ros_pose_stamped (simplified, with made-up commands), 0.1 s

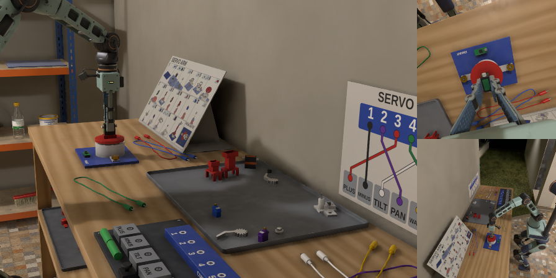R 510 270 118, 0 0 -100, 3 100 0, 19. Base. Camera 91 -1502 540, 39 88 -25, 91 -40 1
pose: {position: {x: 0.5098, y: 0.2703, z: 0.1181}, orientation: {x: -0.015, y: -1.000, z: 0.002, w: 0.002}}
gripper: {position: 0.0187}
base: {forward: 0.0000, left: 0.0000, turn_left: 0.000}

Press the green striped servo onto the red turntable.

pose: {position: {x: 0.5093, y: 0.2698, z: 0.1129}, orientation: {x: -0.015, y: -1.000, z: 0.003, w: 0.002}}
gripper: {position: 0.0001}
base: {forward: 0.0000, left: -0.0001, turn_left: 0.000}
